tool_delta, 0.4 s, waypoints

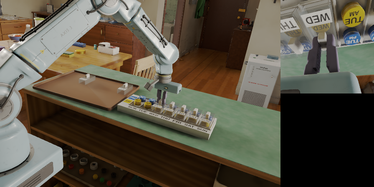R 117 401 885, 1 100 1, -89 0 46, 11. Base. Camera 469, 3 39 92, 100 -8 0

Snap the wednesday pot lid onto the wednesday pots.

R500501498500501500515
